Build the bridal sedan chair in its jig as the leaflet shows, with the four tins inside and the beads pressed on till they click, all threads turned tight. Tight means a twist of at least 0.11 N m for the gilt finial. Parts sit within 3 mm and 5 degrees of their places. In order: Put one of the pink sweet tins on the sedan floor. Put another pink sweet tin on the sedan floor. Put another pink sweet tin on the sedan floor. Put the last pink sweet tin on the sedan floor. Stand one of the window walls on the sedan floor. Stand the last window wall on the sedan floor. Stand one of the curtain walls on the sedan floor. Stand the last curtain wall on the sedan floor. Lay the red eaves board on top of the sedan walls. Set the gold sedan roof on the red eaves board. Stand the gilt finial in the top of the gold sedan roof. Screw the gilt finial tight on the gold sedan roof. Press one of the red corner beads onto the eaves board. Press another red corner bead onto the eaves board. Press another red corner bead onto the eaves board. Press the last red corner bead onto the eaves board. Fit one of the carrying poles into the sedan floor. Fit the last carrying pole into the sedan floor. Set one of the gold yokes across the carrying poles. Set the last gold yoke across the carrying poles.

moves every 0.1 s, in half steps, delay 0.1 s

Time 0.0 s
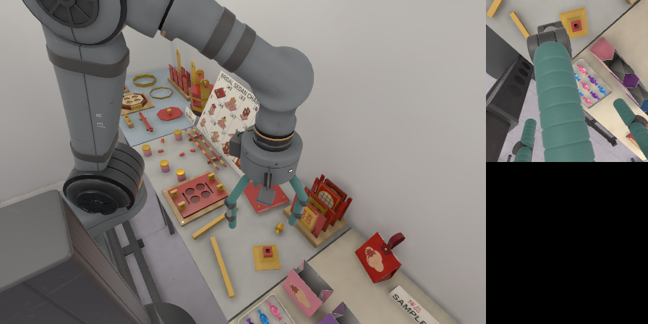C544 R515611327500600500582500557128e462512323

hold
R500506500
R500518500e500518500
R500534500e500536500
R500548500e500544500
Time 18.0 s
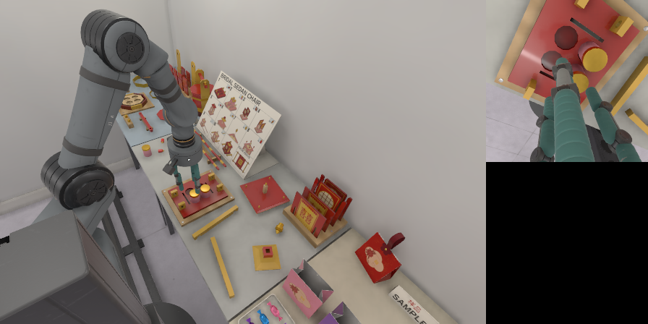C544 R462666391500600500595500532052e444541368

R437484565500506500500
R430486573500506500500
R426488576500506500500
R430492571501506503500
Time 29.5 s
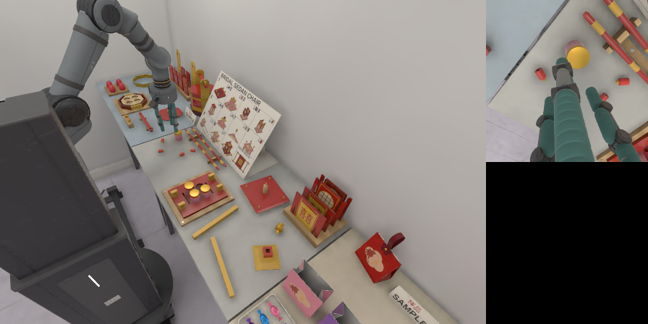C544 R429667474499600499589501545052e407549442

R519524519501514498500
R507518509501506498500
hold
hold
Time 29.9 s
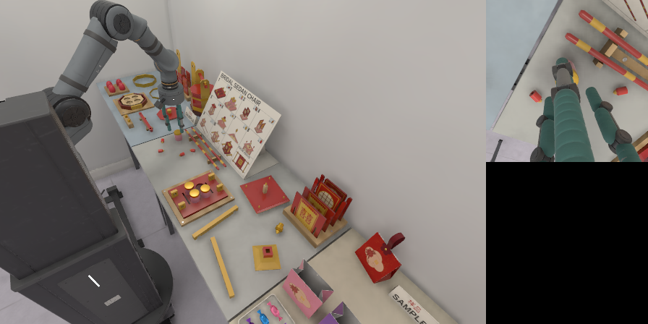C544 R434671479500600499594501533052e411554446

hold
R500516500502500501500
R500534500
R501540498
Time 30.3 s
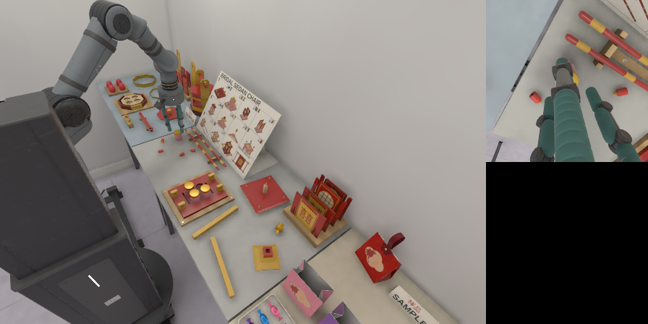C544 R434672479500600500594500533052e411555446

R500532500
R498518499
hold
hold
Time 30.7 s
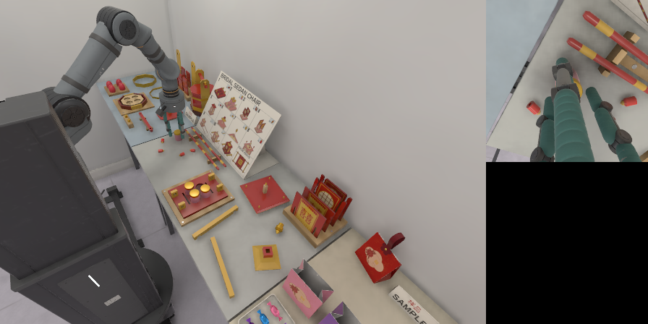C544 R434679478500600500594500533052e413559448

R500500500500500500479
hold
hold
hold
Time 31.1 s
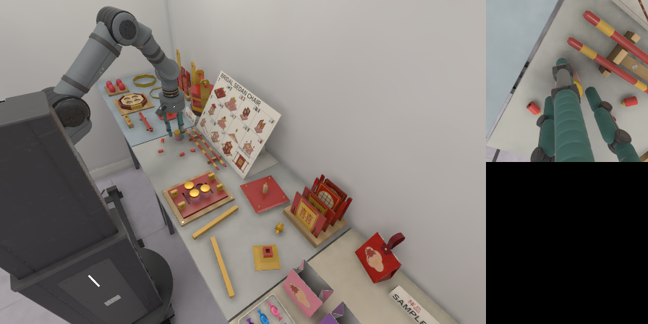C544 R434679478500600500594500533048e413559448

hold
hold
hold
hold
R505482493500502500500
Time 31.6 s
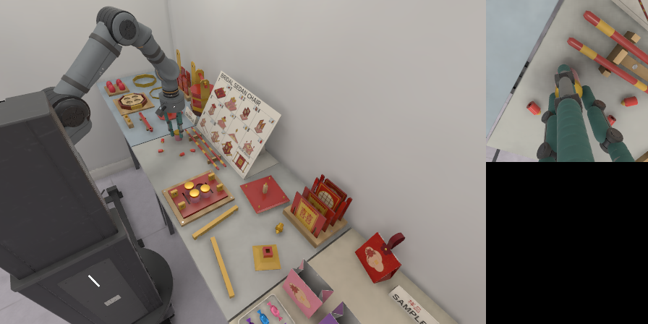C544 R434679478500600500594500533034e413559448

R509464480500508500500
R522464450500518500500
R535474425500528500500
R542482411499536502500
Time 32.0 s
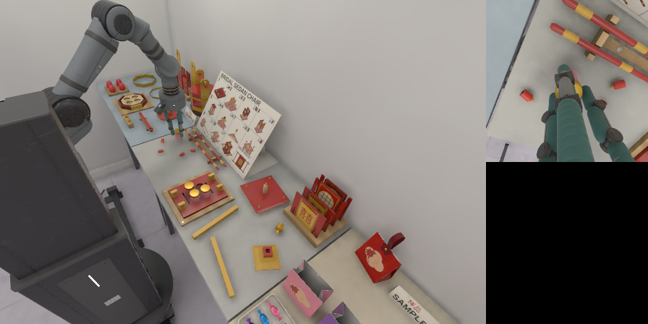C544 R437673471500600500597500524033e413554443

R544484405499538502500
R543484403498538499500
R546484402498538499500
R545484403497538501500
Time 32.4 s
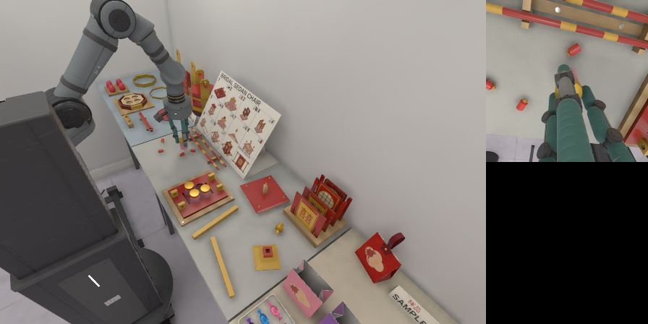C544 R446669451500600501600500496033e419548431

R546484402497538501500
R544484401498538499500
R543484403500538500500
R545486403500538500500
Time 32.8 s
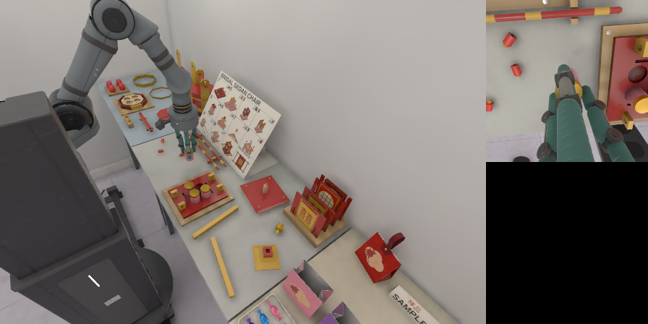C544 R456665430500600501595500468033e424544417

R545486403498538499500
R542486405497536501500
R539490414497534501500
R532514435498526499500
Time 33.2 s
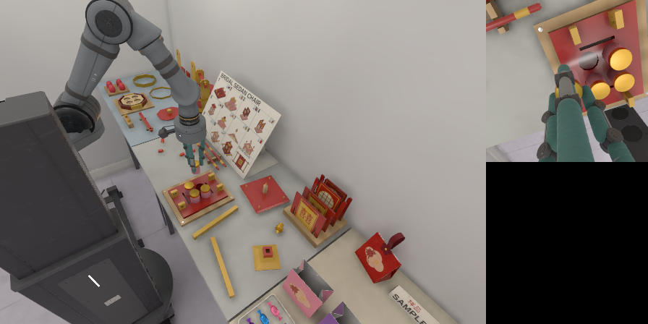C544 R465662409499600501582501443033e430541404

R519540460498516499500
R509550482498508499500
R502544494
R500524500
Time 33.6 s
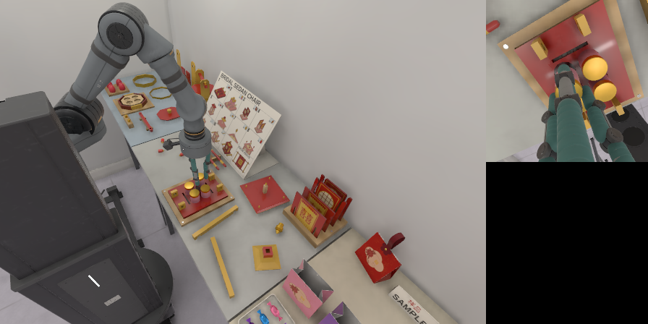C544 R469670402499600500576501435033e437545399

hold
R499500502
hold
hold
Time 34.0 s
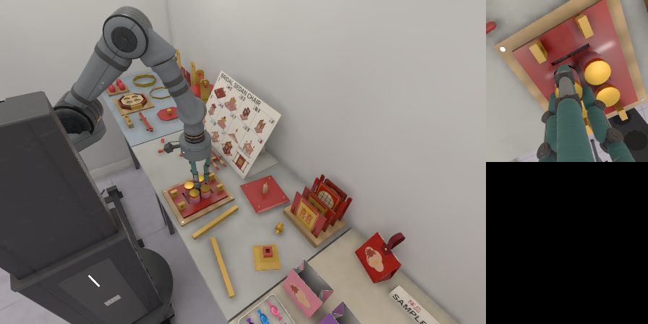C544 R469672402500600500576500435033e439547399

R499506502
R499512502
R499516502
R500514500
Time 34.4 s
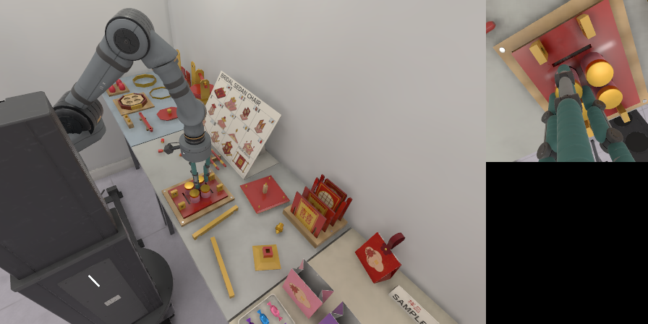C544 R469674402500600500576500435033e440548400

R500508500
R500502500
hold
hold
R500502500500500500507
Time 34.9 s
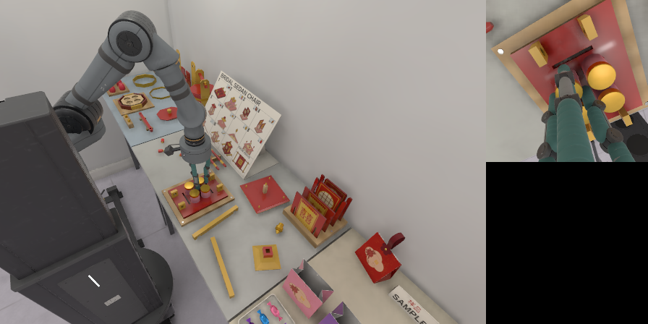C544 R469675402500600500576500435033e441549400

hold
hold
hold
hold
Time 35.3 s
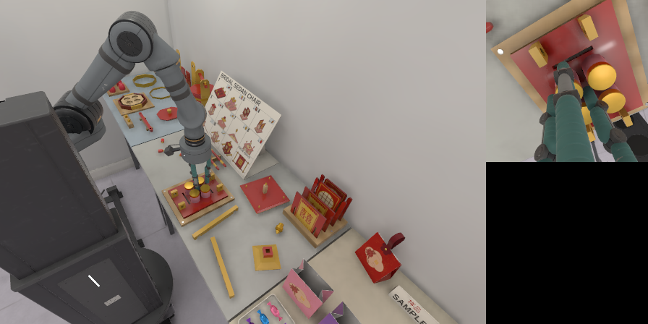C544 R469676402500600500576500435041e441550400

hold
R500478500
R500452500
R498428499
R498412499
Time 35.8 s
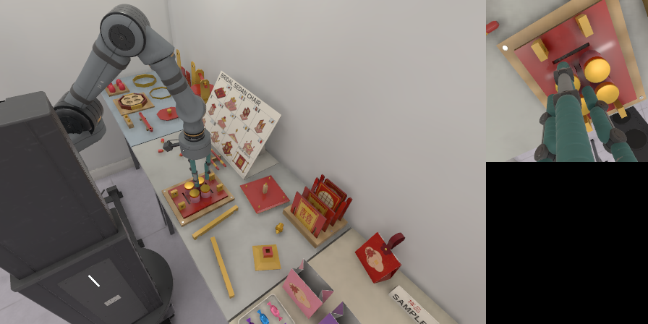C544 R469669402500600500576500435041e438546399

R500408500
R500412500
R500432500
R500454500
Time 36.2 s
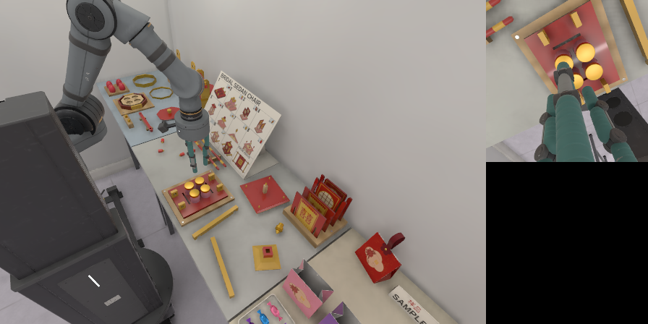C544 R469650402501600500576500435041e426537398

R502476501
hold
hold
hold
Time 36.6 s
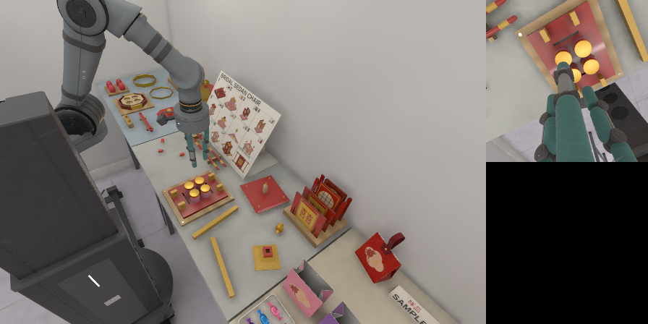C544 R469645402500600500576500435041e422535397

hold
hold
R501500498
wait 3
B499500498
B498500494
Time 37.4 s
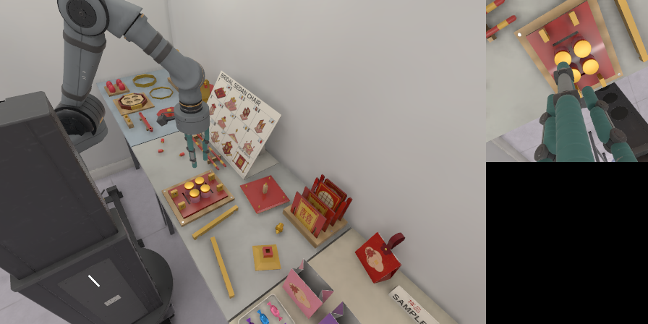C544 R469645402500600500576500435041e422535397

B496500487
B493500480
B491500473
B488500466
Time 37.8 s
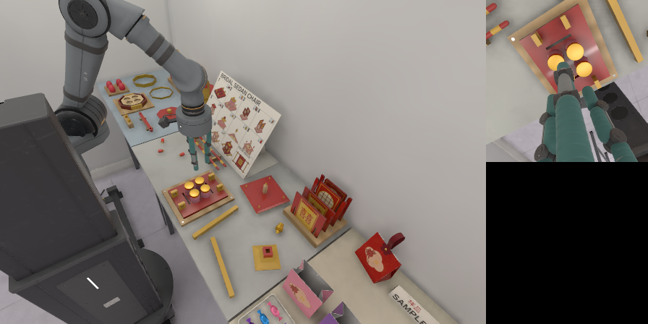C544 R471645398500600500573500432041e425535394

B486500459
B484499454
B481498448
B478497442
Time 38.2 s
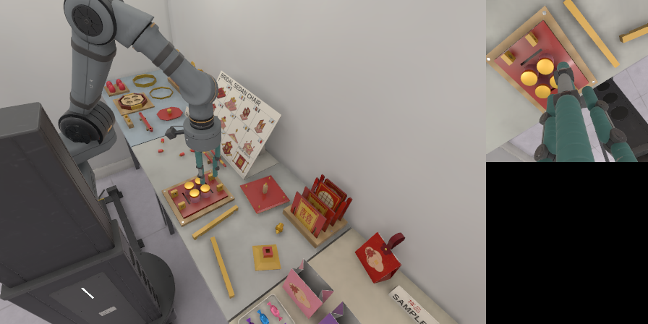C544 R480645382500600500565500424041e433535384

B476495437
B474494433
B472493429
B471490425
